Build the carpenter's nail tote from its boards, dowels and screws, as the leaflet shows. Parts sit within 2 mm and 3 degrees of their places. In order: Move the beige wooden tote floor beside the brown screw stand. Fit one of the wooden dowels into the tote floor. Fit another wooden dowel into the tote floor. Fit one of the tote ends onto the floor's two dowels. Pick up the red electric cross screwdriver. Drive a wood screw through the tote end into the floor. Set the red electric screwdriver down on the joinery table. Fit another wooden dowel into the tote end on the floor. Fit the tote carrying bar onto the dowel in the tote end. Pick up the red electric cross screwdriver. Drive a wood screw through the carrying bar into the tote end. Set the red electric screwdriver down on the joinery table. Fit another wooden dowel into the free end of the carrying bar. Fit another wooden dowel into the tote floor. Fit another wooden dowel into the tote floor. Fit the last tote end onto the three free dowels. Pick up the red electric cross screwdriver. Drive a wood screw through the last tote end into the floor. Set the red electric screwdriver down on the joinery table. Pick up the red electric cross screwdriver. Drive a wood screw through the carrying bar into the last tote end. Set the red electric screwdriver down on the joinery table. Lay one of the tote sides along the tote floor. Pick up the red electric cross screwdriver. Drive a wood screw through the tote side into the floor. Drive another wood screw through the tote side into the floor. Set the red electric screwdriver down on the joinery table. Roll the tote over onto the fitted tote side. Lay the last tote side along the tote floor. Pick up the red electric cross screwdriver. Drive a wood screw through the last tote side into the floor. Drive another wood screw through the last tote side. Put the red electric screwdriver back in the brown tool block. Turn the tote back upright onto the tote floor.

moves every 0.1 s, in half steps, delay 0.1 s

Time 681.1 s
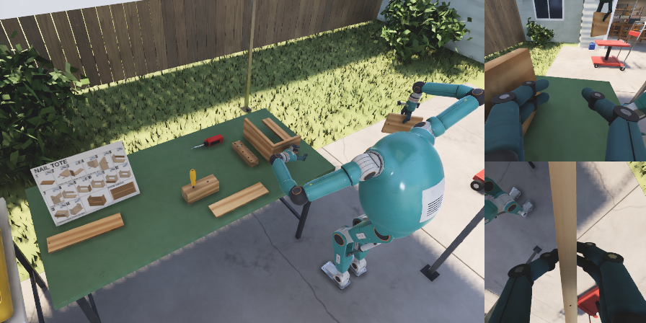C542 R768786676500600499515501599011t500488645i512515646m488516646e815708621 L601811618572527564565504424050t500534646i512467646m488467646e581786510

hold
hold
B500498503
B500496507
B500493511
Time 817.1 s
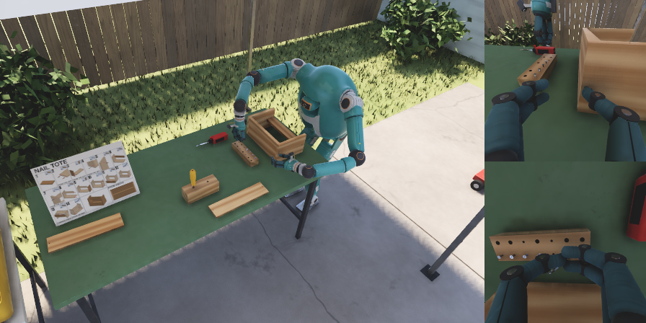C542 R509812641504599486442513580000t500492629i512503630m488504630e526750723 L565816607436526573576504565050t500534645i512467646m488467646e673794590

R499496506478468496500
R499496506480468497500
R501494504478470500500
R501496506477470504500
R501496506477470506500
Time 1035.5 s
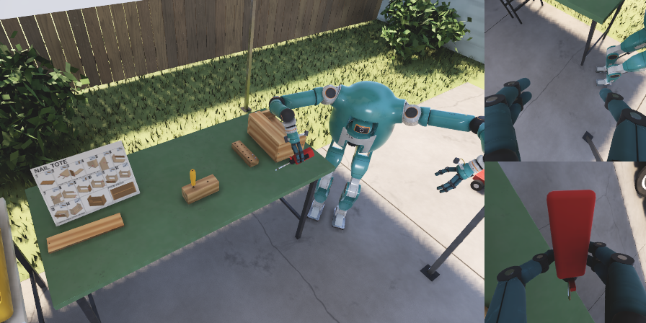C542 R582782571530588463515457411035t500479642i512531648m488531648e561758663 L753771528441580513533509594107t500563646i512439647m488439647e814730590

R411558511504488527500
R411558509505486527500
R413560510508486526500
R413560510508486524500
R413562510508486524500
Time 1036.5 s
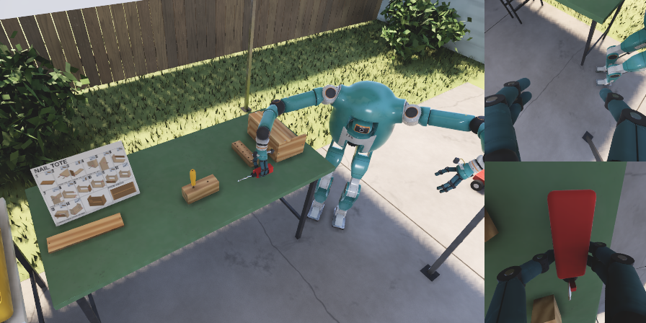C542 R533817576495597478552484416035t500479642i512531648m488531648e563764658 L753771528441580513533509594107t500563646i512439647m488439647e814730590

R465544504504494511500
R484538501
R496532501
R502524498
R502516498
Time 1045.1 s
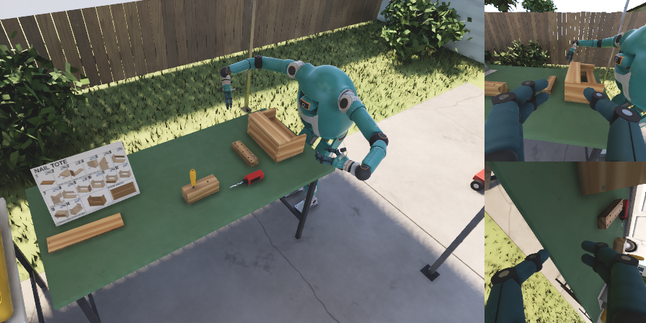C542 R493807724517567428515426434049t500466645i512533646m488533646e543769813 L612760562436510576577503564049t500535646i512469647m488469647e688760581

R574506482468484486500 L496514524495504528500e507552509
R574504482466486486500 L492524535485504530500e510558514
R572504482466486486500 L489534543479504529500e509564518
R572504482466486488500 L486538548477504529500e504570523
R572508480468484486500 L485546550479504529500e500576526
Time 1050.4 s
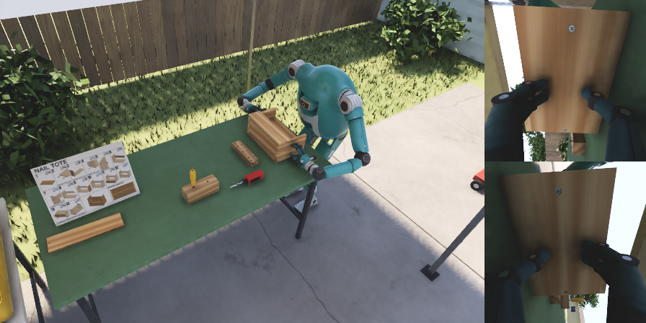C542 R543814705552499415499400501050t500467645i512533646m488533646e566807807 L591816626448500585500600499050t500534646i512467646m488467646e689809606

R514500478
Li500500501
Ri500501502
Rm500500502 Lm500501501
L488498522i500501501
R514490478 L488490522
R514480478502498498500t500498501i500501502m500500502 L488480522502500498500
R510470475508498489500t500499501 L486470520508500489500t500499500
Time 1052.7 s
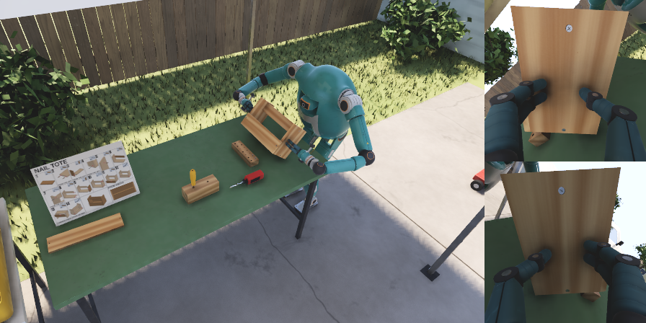C542 R535798697553500415432439458049t500470645i512536647m488536647e552796805 L585800620444500583566561544049t500530645i512464647m488464647e689797596

R507496471517496472500i500505501m500503500e488510476 L484496520519504473500t500502501i500499502m500499502e482506499
R507496471517496472500t500496501m500502500e487504480 L485494518517506472500i500499501m500499501e480508501
R507500471519498471500t500495501i500505501e485500481 L484498520519506471500t500503501i500500501m500500501
R507500471519498473500i500505502m500502501e489506480 L484500520519506473500t500503501
R507506471517498472500t500496502i500505502m500502501e494514477 L485504518519506473500t500504501i500500501m500500501e480508501
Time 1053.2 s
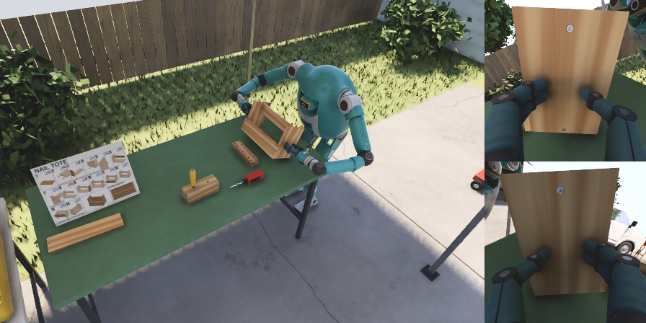C542 R533799695554500416420468449050t500468644i512534646m488535647e549797801 L584801618443500582578532554049t500531645i512465647m488465647e687797595

R507510471517498470500t500496502i500505502m500501500e492512476 L483506517519504473500t500504501i500500501m500500501e477518506
R507510471517498470500t500496502m500501500e490506478 L482506519521504473500t500504501i500500501m500500501
R507510473517498472500t500495502e494510479 L484508520520506475500t500504501
R511510473511500482500e501518480 L486508520513506484500t500504501
R514512476i500504502m500499500e507522483 L488508522i500500501m500500501
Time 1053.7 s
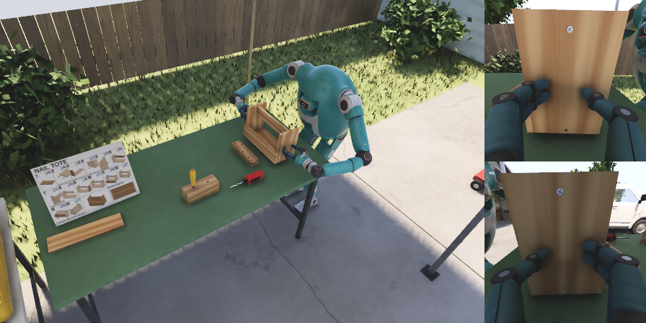C542 R530804693555500417417498445052t500465645i512534647m488535647e548799797 L582805616443501582582501557050t500533645i512466647m488466647e685798595

R516510478500500498500 L490506525
R516510480t500498502 L489508527502504502500t500503501
L489504527i500500501
R516504480
Rt500501501i500505501m500499500 Li500499500m500499500
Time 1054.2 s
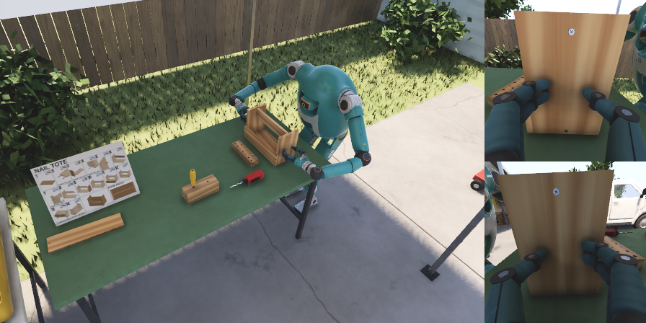C542 R530806692555500417417500445054t500463646i512533647m488534647e549801796 L582807616443501582582501557051t500536646i512468647m488468647e684799596

Rt500504499i500499500m500497499
Rt500508498i500495499m500494499 Lt500500501i500498501
R511500484t500512497i500492498m500492498 L490500521i500498501
R508500489t500515497i500489498m500491498 L493500515m500498501
R505500493t500515498m500493499 L497500508500500500500
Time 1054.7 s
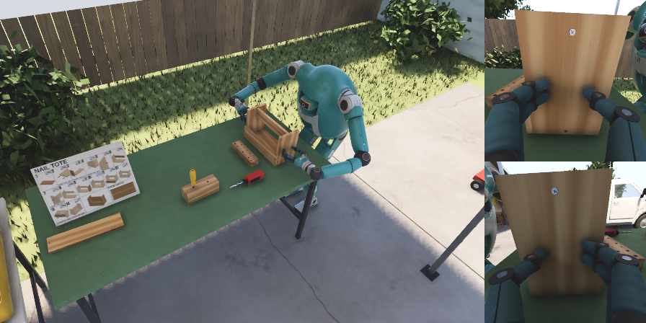C542 R530807692556500417417500444047t500466644i512531645m488528645e549801796 L582807616444500583583501556051t500536646i512468646m488467646e684799596

R501500496t500509499i500496500m500498500 L500500502t500499500i500498501
R496500501500500500500t500501501i500502501m500502501 L500500498500498498500i500498501
R493500507t500496501i500505501m500504501 L504500490i500498501m500499501
R489500516t500492503i500507502m500507502 L511500482i500499500
R483500526t500491501i500507501m500507501 L517500474i500501500m500501500e506502503
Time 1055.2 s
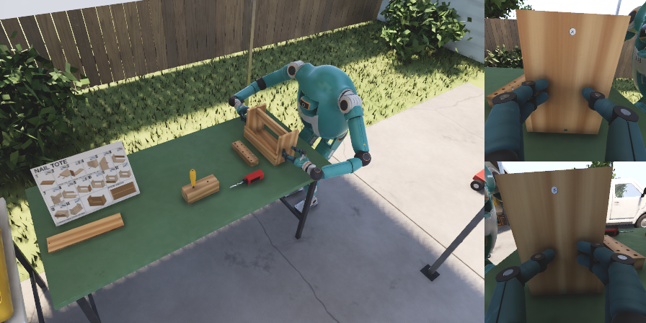C542 R529807693556500417417500444036t500474644i512527645m488527645e549801796 L583807615443501582582500557052t500535646i512466647m488466647e685799596

R486500522t500493501i500505501 L514500478i500501499e503508507
R492500511 Lm500501499
hold
R500498500
hold
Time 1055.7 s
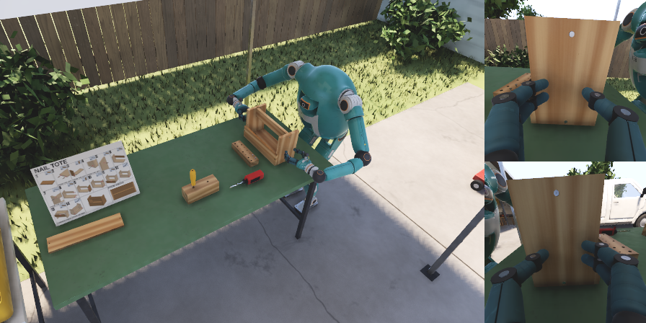C542 R527807696556500417417500444050t500466645i512533647m488533646e549800797 L585808612443501582582500557051t500535646i512467647m488467647e685800596

hold
R497498508 L505500493
R491498515 L508498487
R494498513 L506498489500500502500
hold
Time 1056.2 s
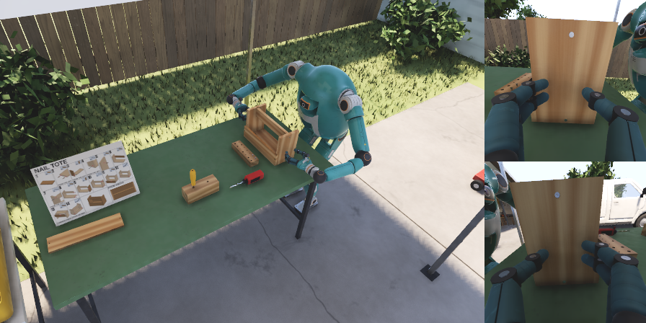C542 R526806698556500417417500444050t500466645i512533647m488533646e549799798 L586807610443501582582500557051t500535646i512467647m488467647e685800596

R500500500
hold
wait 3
L500500502
hold
hold
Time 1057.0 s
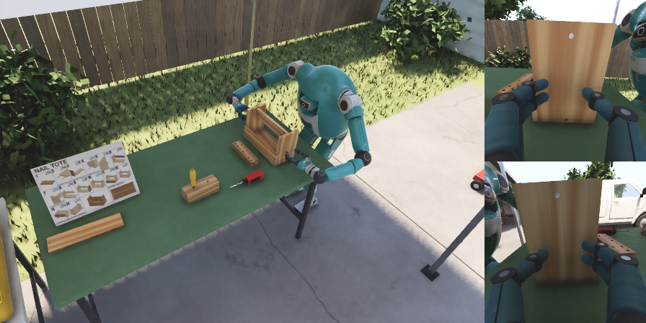C542 R526806699556500417417500444050t500466645i512533647m488533646e549799798 L586807610443500582582501557051t500535646i512467647m488467647e685800596

hold
R512510500 L504510511
R525520498 L508522524
R535528500 L511528532500500498500
R537528498 L509530532
R531522495498500500500 L505524529
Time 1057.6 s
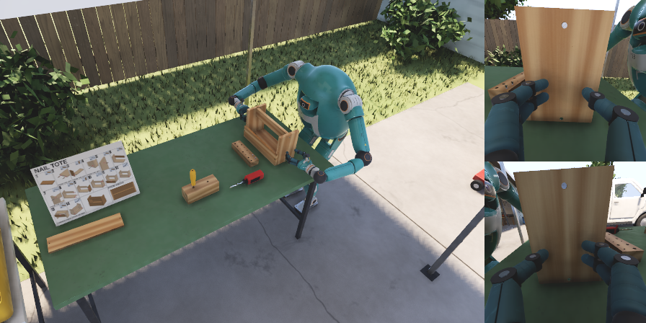C542 R532811698556500417417500444050t500466645i512533647m488533646e553802799 L588812615443501582582500557051t500535646i512467647m488467647e688802599

R524514492 L500518526
R516508489 L494508521
R510504488 L493502515
R508500489 L494500511
R511500486 L489500514
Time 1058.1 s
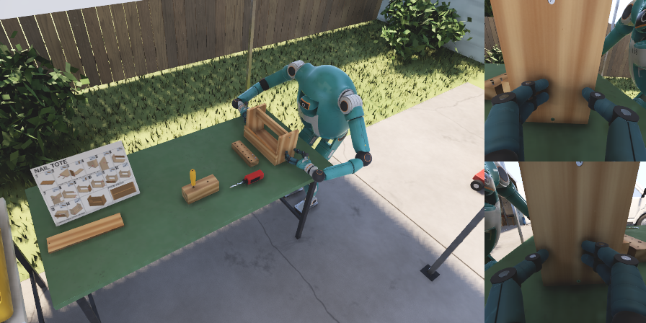C542 R536814697556499417417500444050t500465645i512533646m488533646e555804799 L588815620443501582582500557051t500535646i512467646m488467646e689804601

R513500482 L487500518502500500500
R516500478500498500500t500501501 L486500522t500499500i500500501
Rm500501501 L486500524m500500501
Ri500501501
Lt500497500i500502500m500501500
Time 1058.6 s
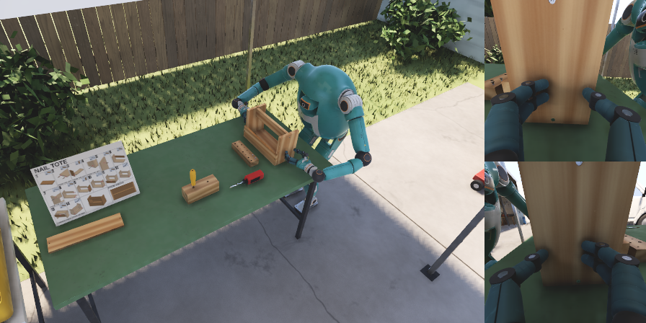C542 R536814696556499417417500444050t500465645i512533646m488533646e554804799 L587815620443500582582500557051t500535645i512467646m488467646e688804601

Lt500493500i500505500m500505500
R516498478i500501502m500501502 L488498524t500489498i500508499m500508499
R516490478t500501502 L488490524t500487498i500509499m500509499
R516478478500500498500i500502502 L488478524502502498500
R516468478506500489500m500502501 L486468522508502489500t500491499i500506500m500505500
R514462478512500480500e483480503 L484464520516500480500t500497501i500502501m500500501
R514462478515498472500m500501501e481480503 L484462522519500475500t500501501i500500501m500498501
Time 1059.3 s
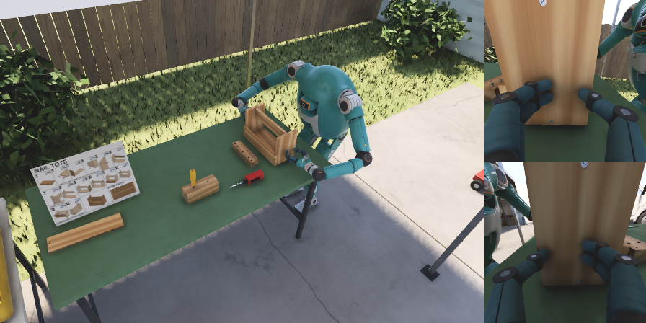C542 R536810696555500416417507445049t500467646i512534647m488533647e553801801 L587811620443501582582493557037t500526643i512472645m488473645e689802599

R512462478515498470500i500500501e487490496 L484462522521502473500t500503502i500499501m500498501
R514464476517498470500t500498501e493500493 L486464522521502473500t500505502i500498501m500497501
R514464476517498470500i500499501e491498492 L486466522521502473500t500506503e491494494
R514470478517498470500t500497501e493500491 L486472522521502473500m500496502e490500498
R512472478515498470500t500496501e496504489 L486474522521502473500t500507503i500498502e488502500
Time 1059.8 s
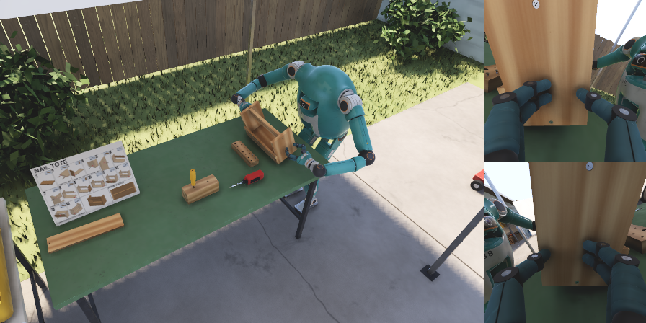C542 R534802695555500416423539449049t500469646i512535647m488534647e550798802 L586804619443501582576462553037t500525642i512471645m488472645e689797596

R512476478515498472500t500495501i500498500m500499500e491500490 L484476522519502473500e486506500
R512476478517498470500t500494501i500497500e489494494 L484478522521504473500t500508503i500498502e486504498
R514480476517498470500e491500490 L486480522521504473500e486504498
R514484476515500470500t500494501i500497500m500499500e498508487 L486482522521502473500e487508502
R512486478515500470500t500493501e498506487 L486484522521502473500i500498501m500497501e486506502
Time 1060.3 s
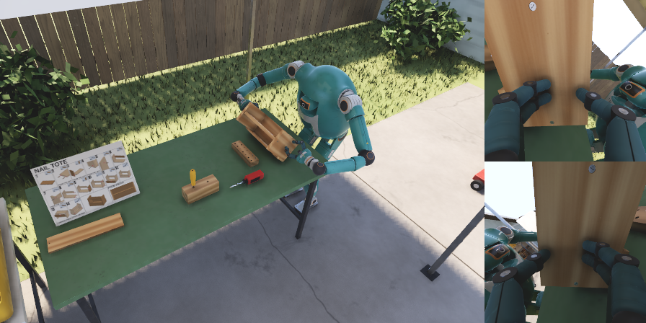C542 R533799694555500416437566459049t500468645i512534647m488533646e549797801 L585800619443502582561434544037t500525643i512470645m488471645e688797595

R512488478517498470500e496506487 L486486522521504473500e484506501
R512490478517498470500m500500501e496510485 L486490522521504473500t500506503i500502501m500501501e483510503
R512494478515500470500t500493502e496508489 L486494522521504473500e484508499
R512494478515500470500t500492502e493502491 L486494520521504473500t500507503e485502495
R512498478517500470500e496506487 L484496522521504473500e484506499
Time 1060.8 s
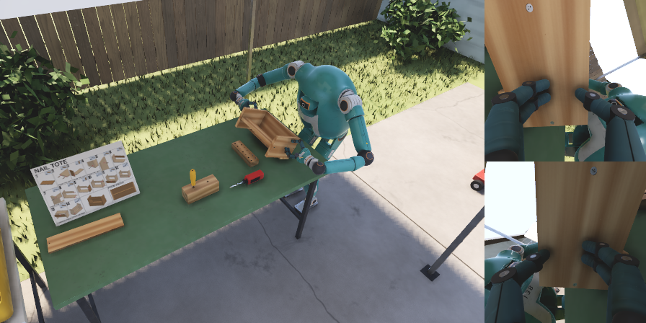C542 R532798694554500416458587473049t500467645i512533646m488533646e548796800 L584799618443502582540413530037t500523643i512469645m488470646e687797594

R512500478517500470500i500498501e501514484 L484498522521502473500e483512505
R512502478515500470500t500491502m500501502 L484500522521502473500e483510503
R512506478515500470500 L484504522523504473500
R512510476517500470500e498510486 L484506520523504473500
R512510476517500470500t500491502e503518480 L484508522521504473500e483510503
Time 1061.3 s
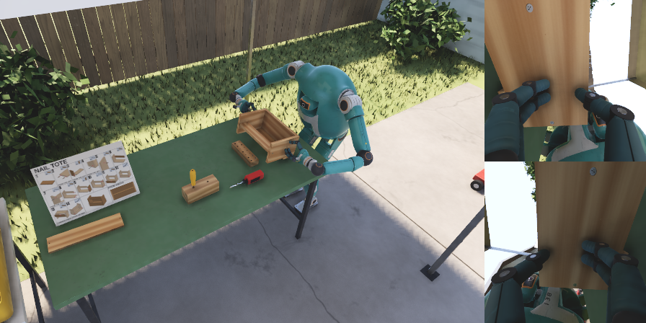C542 R530801693554501416483598490048t500467645i512533647m488532646e548797799 L582801617444502583515402512037t500523643i512469645m488470646e685796594

R512512478515500472500 L486510522520504475500e482520511
R514510478509500481500t500490502i500498500 L486510524515504484500e484522511
R516510478502500490500m500502502 L488508524
R518510479 L488508524504502501500
R518510479t500490502 L490510525504502501500
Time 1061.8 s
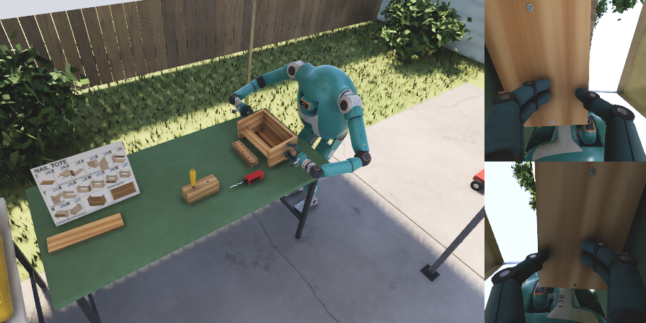C542 R530805692554500416500600500049t500466645i512532647m488532646e548799797 L581805617444502583500400502037t500525643i512470645m488471645e684799595

R516504478i500499500m500503502 L488506524
R516500478 L488502524t500507502i500496501m500496501
Ri500501500
Rm500506502
Rt500495501i500502500
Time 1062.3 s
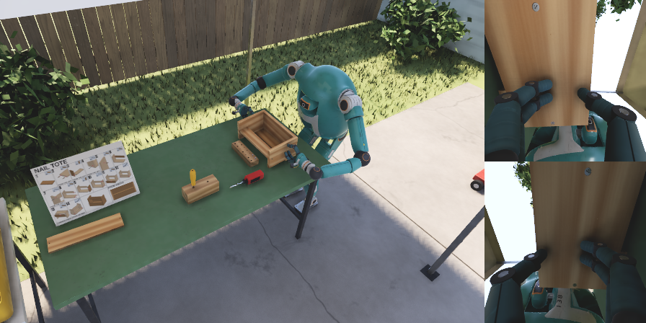C542 R530807692554500416500600499051t500463646i512531647m488530646e548800797 L581807617444501583500400501037t500527644i512473645m488473645e683800596

R513496482m500507502 L491498519
R510498488t500496501i500503500m500508502 L493498515
R508498491t500497501 L496500511
R505498497i500501500m500509502 L497500506500500500500
R500500500500500500500t500498501m500510502 L500498502
R497500506m500510501 L503496496
R491490515t500503499 L508490487
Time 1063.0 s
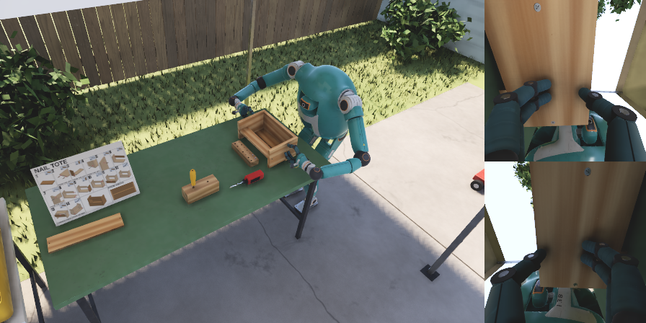C542 R530807693555500416500600499057t500461647i512533647m488536648e548800797 L582807617444500583500400501044t500531645i512469646m488470646e684800596

R484480524t500504499m500499499 L514480476t500502500i500498500m500498500
R481476525t500504499m500495499e503492509 L517476472e509490495
R484478524m500494499e506502503 L514478476e506500503
R491486515e506506501 L509486485t500501500e501504504
Le502502502
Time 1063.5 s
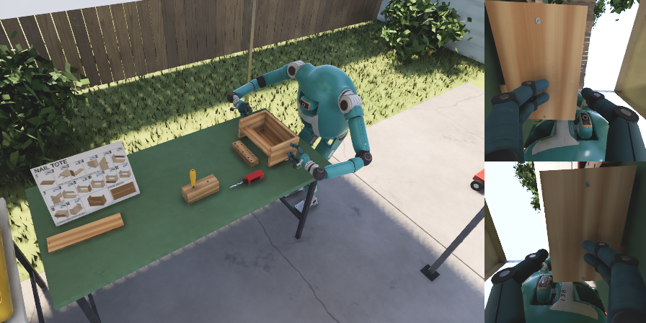C542 R526802699554500416500600499052t500465646i512533647m488535647e549799799 L585802611444501583500400501050t500534645i512467646m488467646e685799596

hold
hold
R498486502 L503486496
R495468505 L505468495
R492448509 L513450496498500500500
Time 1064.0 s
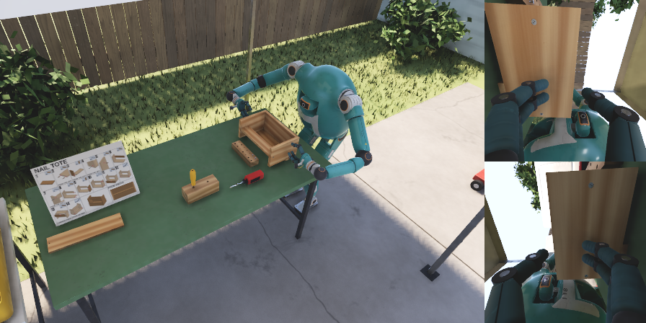C542 R525799699555500416500600499051t500465646i512533647m488534647e549798799 L586798610444501583500400501050t500534645i512467646m488467646e686797595

R492434509e492484509 L524442502e525488498
R495422507e493488505 L540442515500500500500e541498511
R497416504 L554448529
R500416500e486480502 L559452536
R500426500e489492494 L555460536e553496521
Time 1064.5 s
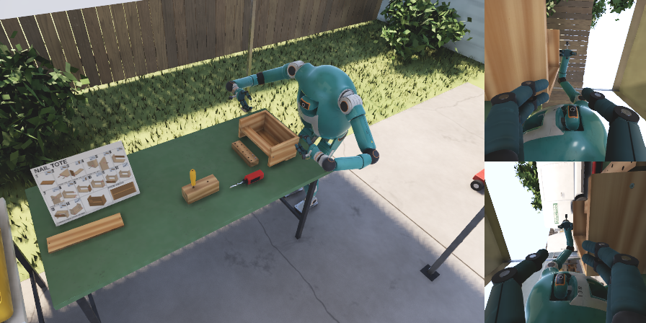C542 R524778701555500416499600500051t500465646i512533647m488534647e546792801 L597784615444501583500400502050t500534645i512467646m488467646e698793596

R500444500e491498492 L540470527e534512526
R498462500 L526480517e519512519
R498480500 L513490508
hold
hold
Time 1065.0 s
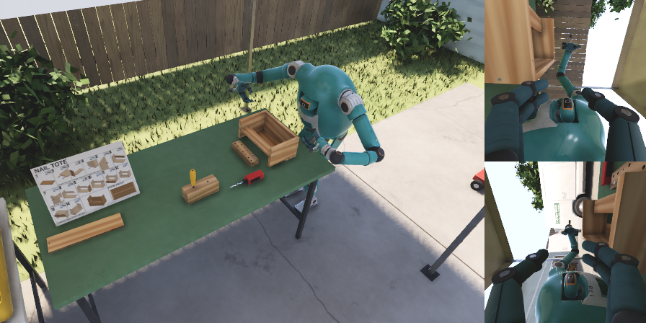C542 R524769701555500416500600500051t500465646i512533647m488534647e544791800 L603779620444501583500400501050t500534645i512467646m488467646e703795600

L500500500
hold
B499502500
B498505500
B497508500
B496512500
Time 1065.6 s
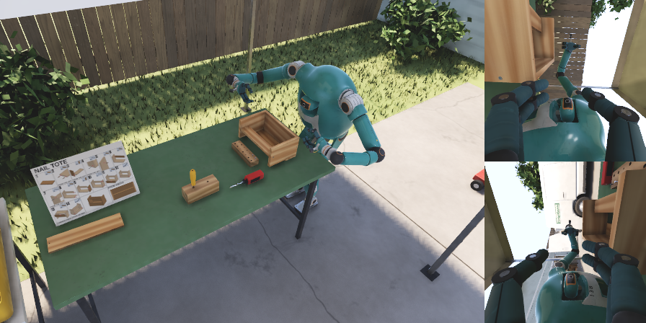C542 R526769700555500416500600499051t500465646i512533647m488534647e546791799 L605779619444501583500400501050t500534645i512467646m488467646e705795599

B494516500
B492519500
B491522500
B491525500
B490527499
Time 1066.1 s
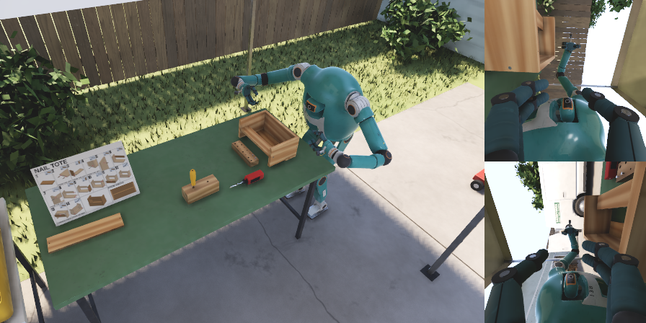C542 R535769693555500416500600499051t500465646i512533647m488534647e555791792 L615779612444501583500400501050t500534645i512467646m488467646e714795593

B489529499
B488532500
B487534500
B486536500
B485537500
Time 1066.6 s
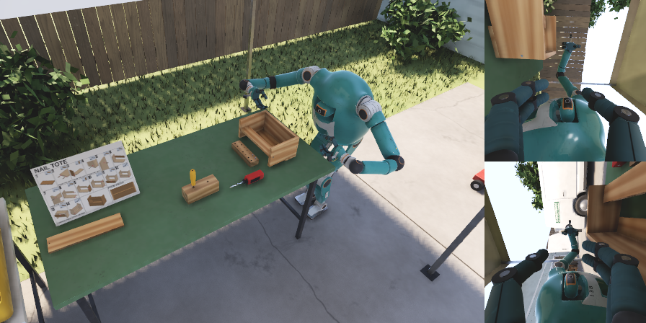C542 R550769682555500416500600499051t500465646i512533647m488534647e570791781 L630779601444501583500400501050t500534645i512467646m488467646e729795582

B485538500
B485538499
B485539499
B485539500
B485539500
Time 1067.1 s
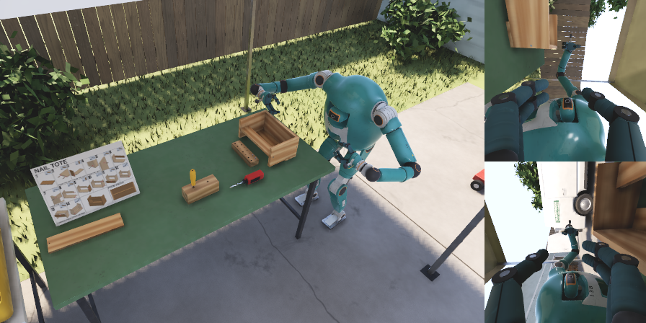C542 R569769670554500416500600499051t500465646i512533647m488534647e589791769 L648779588444501583500400501050t500534645i512467646m488467646e748795569

B486538500
R500500500 B486537499
B486536499
B486535500
B487533500
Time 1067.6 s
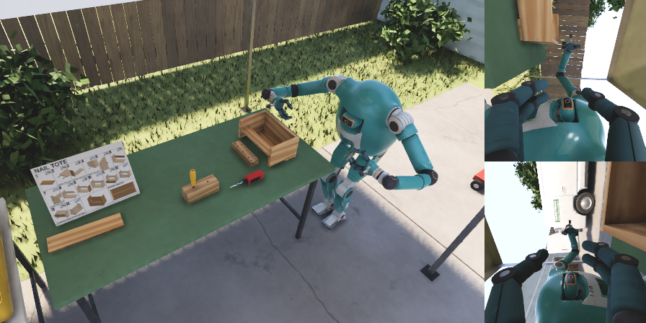C542 R586769657554500416500600499051t500465646i512533647m488534647e607791756 L665779576444501583500400501050t500534645i512467646m488467646e765795556

B488531500
B490528500
B490525500
B491523500
B492520500
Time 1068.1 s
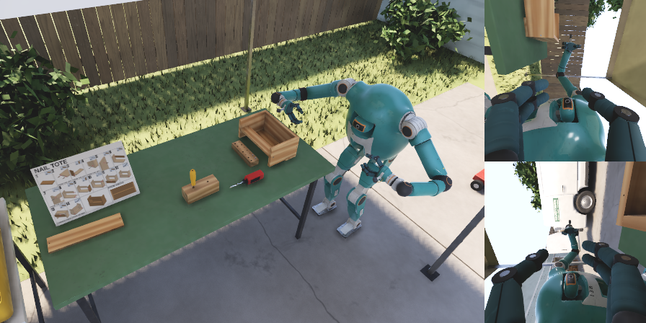C542 R599769648554500416500600499051t500465646i512533647m488534647e620791747 L678779567444501583500400501050t500534645i512467646m488467646e778795547

B494517499
B495513499
B496510500
B498506500
hold
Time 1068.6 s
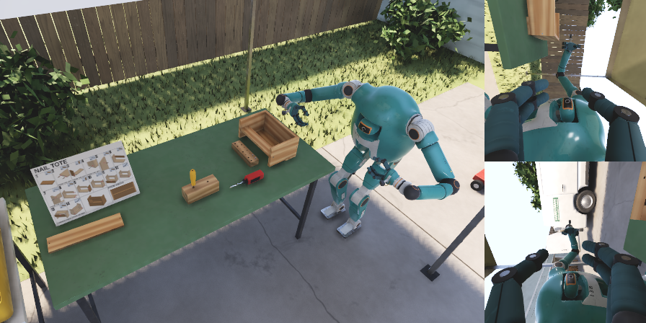C542 R605769644554500416500600499051t500465646i512533647m488534647e625791743 L684779563444501583500400501050t500534645i512467646m488467646e784795543

B500502498
B500503495
B500506490
B500509485
B500512481
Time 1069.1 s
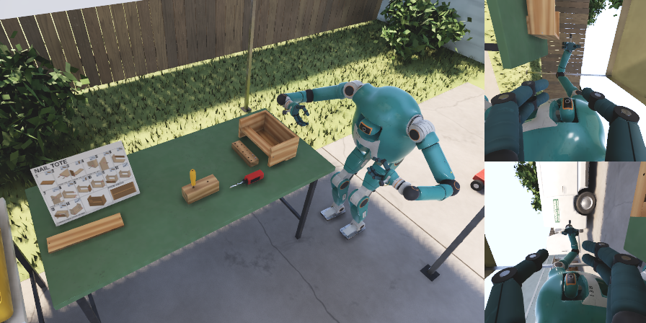C542 R606769646552500414500600499051t500465646i512533647m488534647e629791744 L682779562447501585500400501050t500534645i512467646m488467646e781795539

B500514476
B500517472
B500519467
B501521463
B501523460
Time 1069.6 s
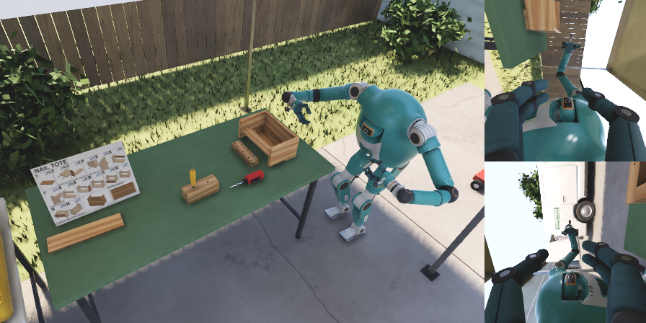C542 R610769651542500409500600499051t500465646i512533647m488534647e644791746 L677779560457501590500400501050t500534645i512467646m488467646e772795526

B501526456
B501528452
B501530449
B502531447
B502533443
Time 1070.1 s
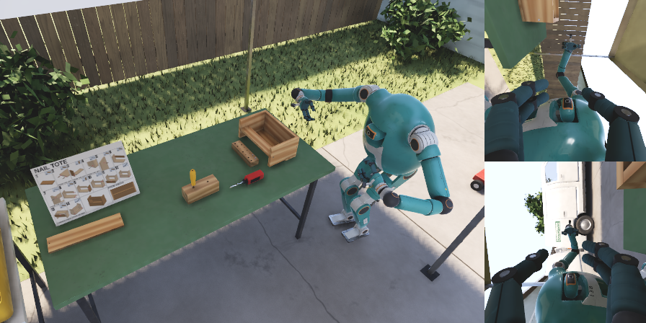C542 R618769659525500403499600500051t500465646i512533647m488534647e668791747 L667779557474501596500400501050t500534645i512467646m488467646e755795506

B502534440
B502536438
B502537437
B502538435
B502538433
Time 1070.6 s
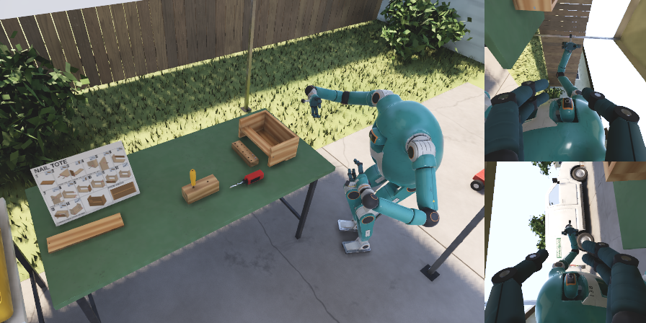C542 R630769668501500400499600500051t500465646i512533647m488534647e699791741 L653779557497501600501400501050t500534645i512467646m488467646e727795487

B503539432
B503540432
B503540431
B502540431
B502540431
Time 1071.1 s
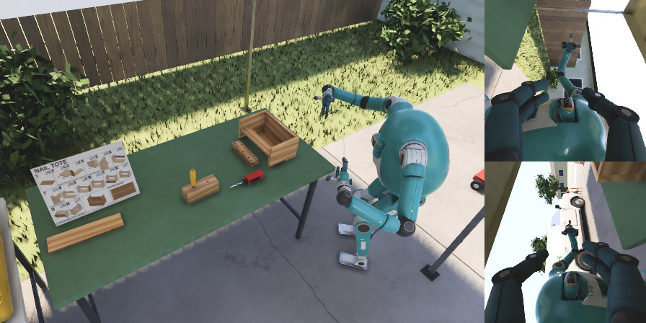C542 R644769673475500403499600500051t500465646i512533647m488534647e730791726 L638779560523501597501400501050t500534645i512467646m488467646e692795474

R500500500 B502540432
B503539432
B503538434
B502537435
B502537437
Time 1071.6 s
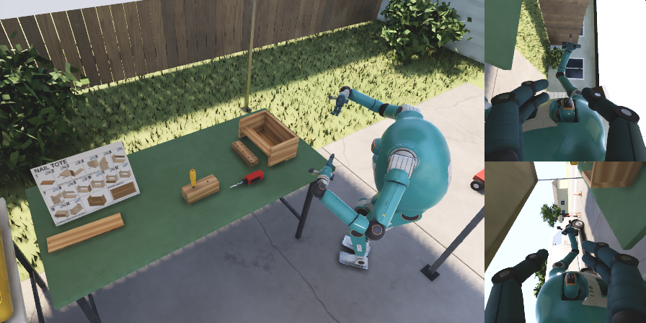C542 R660769675452500412499600500051t500465646i512533647m488534647e756791705 L626779567547501588501400500050t500534645i512467646m488467646e655795470

B502536439
B502534441
B502532444
B501531447
B501529450
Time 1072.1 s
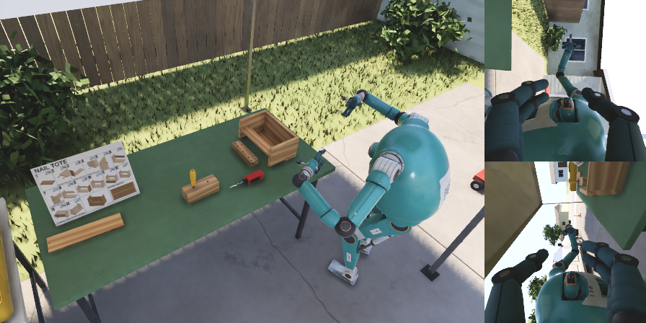C542 R673769673434500425499600500051t500465646i512533647m488534647e774791681 L616779575565501576501400500050t500534645i512467646m488467646e624795474

B501527453
B501525456
B501523460
B501521464
B501519469
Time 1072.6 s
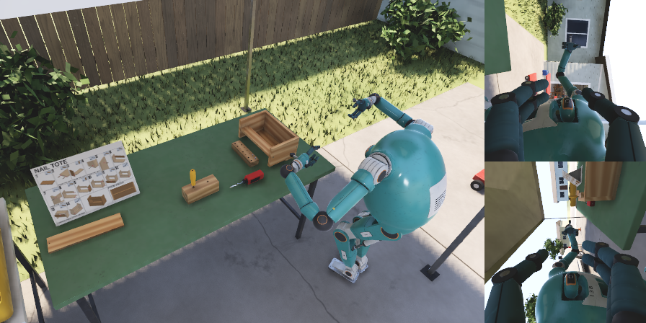C542 R682769670423500436499600500051t500465646i512533647m488534647e783791662 L611779583576501565501400500050t500534645i512467646m488467646e602795481

B500516473
B500513477
B500511481
B500508486
B500505491
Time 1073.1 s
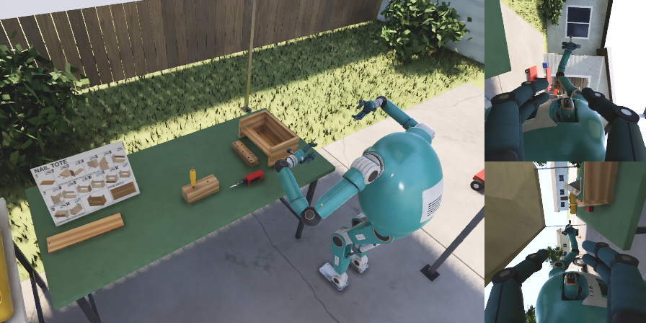C542 R687769668418500443499600500051t500465646i512533647m488534647e786791651 L608779587581501558501400500050t500534645i512467646m488467646e592795486

B500503495
hold
B500501500
B501503501
B501505500
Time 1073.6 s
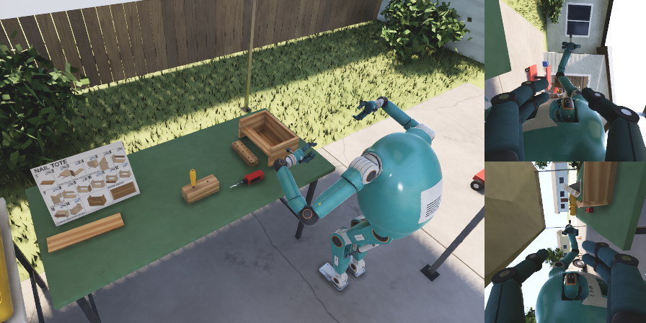C542 R687769668417500444499600500051t500465646i512533647m488534647e786791650 L608779587582501558501400500050t500534645i512467646m488467646e590795487

B501507500
B501508500
B502509500
B502511500
B502513500
